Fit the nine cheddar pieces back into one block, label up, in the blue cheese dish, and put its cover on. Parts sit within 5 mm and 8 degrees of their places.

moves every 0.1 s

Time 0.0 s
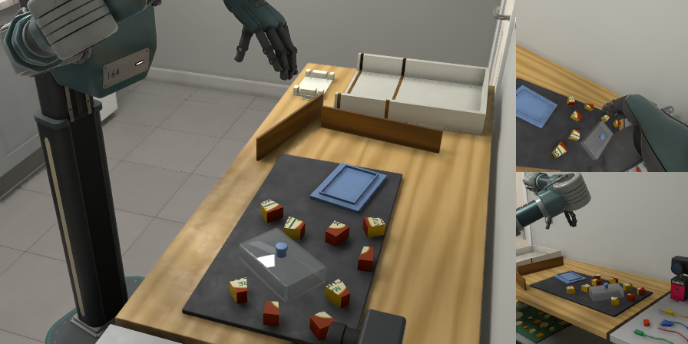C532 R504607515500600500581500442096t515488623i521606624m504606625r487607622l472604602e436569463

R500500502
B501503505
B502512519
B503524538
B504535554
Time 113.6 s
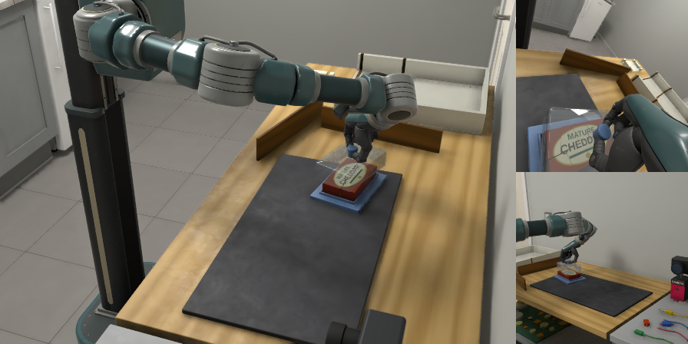C532 R553669535496600506472493596005t519532606i518559609m507545563r490543556l478542551e488604493

R500499502501489500500
R499499501500489499500
R499499501500490499500
R499499501500493499500
hold
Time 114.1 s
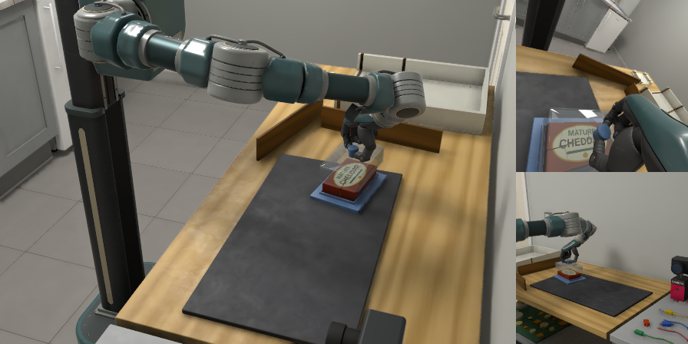C532 R553668535497600506456493590005t519532606i518559609m507545563r490543556l478542551e492605498

hold
R499505501499500500500
R499511501498500500500
R499514501
R499513501
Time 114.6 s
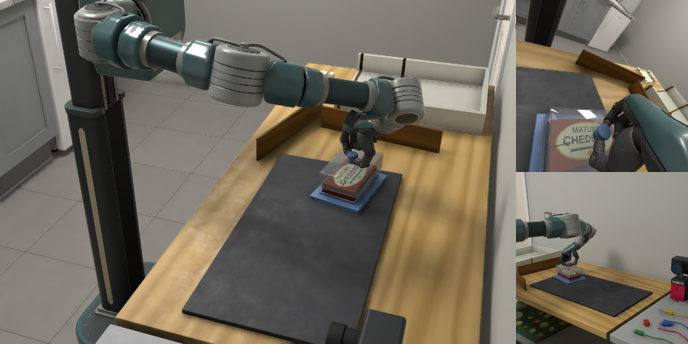C532 R553673535496600505456494590005t519532606i518559609m507545563r490543556l478542551e492607499

R499511501
R499508502
R499505502
R499503501
hold
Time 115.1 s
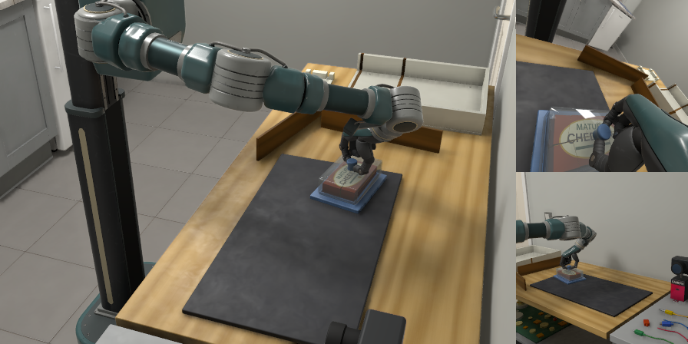C532 R553677535496600505456494590005t519532606i518559609m507545563r490543556l478542551e492609499

R500500501
hold
hold
R499500501t500504499i502491495
Rt500501499i501497498
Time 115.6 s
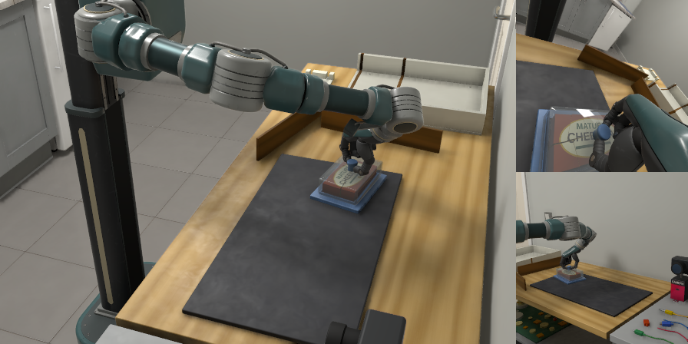C532 R554677535497600505456494590005t519532607i518559609m507545563r490543556l478542551e493609500

Rt500499500i500501500
Rt500499499
Rt500498500i500502500
Rt500497500i500502500
Rt499494500i499507499m500499502r500499501l500499501
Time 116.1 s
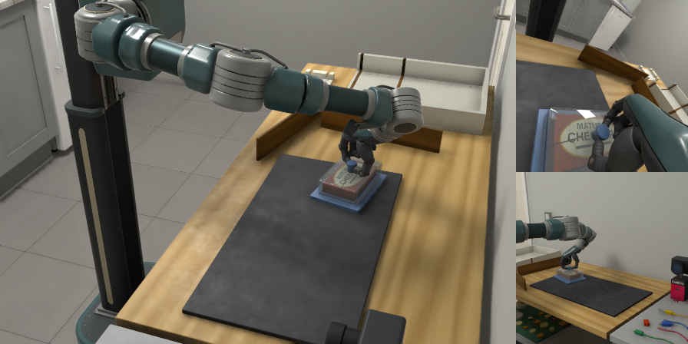C532 R554677535497600505456494590010t519529607i518562609m507545563r490543556l478542551e493609500

R499498502t498489500i498513498m500499506r500497503l500500503
R499495502t497489501i498515498m500498507r500498506l500499504e501495502
R499489501t496485509i498516506m500499507l501497504
R499482501t497486514i498516515m500500506r500500503l501498505
R499474501t499481515i499513516r500500502l500500503
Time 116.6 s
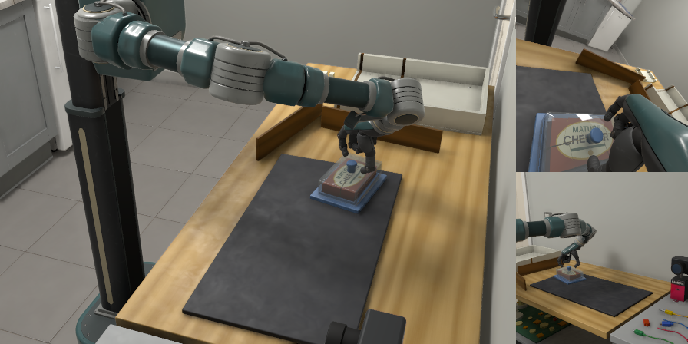C532 R554671535497600505456494590042t515508618i515587619m507543572r490540562l478539557e492606499

R498466501t502484509i500510510r500500502l500500503
R495460501t501492504i501506504r500500502
R491459501t499498501i500505501r500500502
R487463501r500500502l501500501
R483472500i500501500m500500501
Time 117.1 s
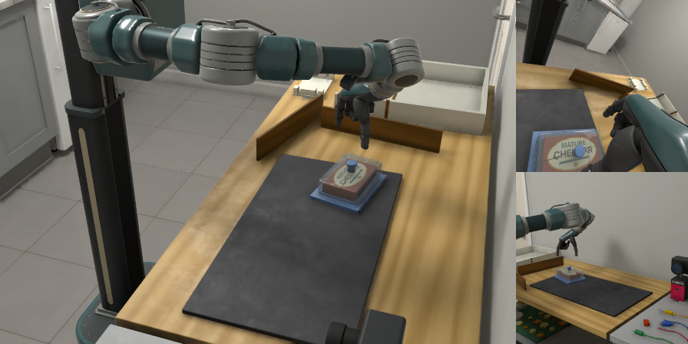C532 R549652535497600504456495590058t515497625i515597626m507543574r490540565l479539559e488596494

R481482500
R485492500
R490499501
hold
hold
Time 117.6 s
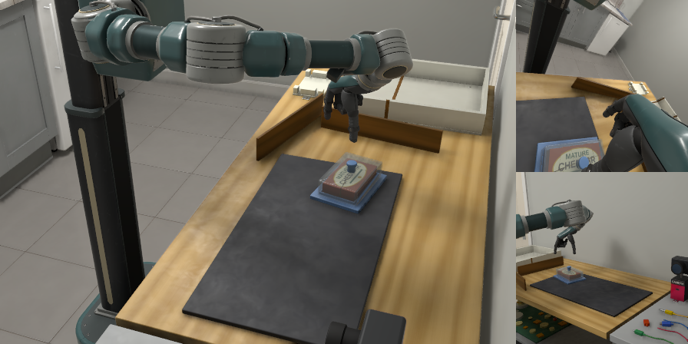C532 R544649534497600504456495590058t515497625i515597626m507543574r490540566l479539560e483592489

R499501501
hold
R499500501
hold
hold
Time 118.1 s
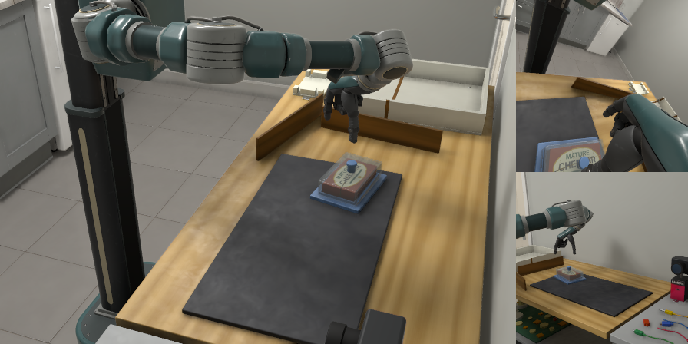C532 R544649534497600505456494590058t515497625i515597626m507543574r490540566l479539560e483593489

hold
hold
hold
hold
hold
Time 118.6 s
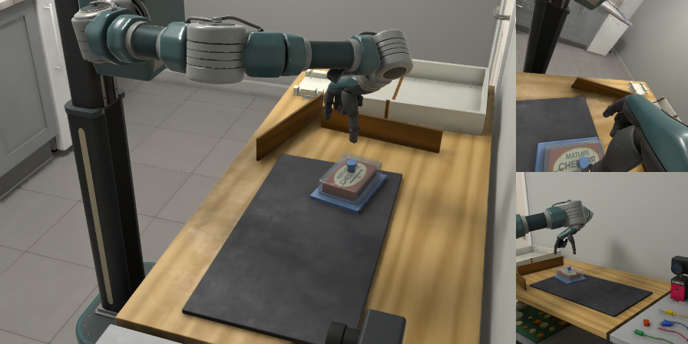C532 R544649534497600505456494590058t515497625i515597626m507543574r490540566l479539560e483593489

done
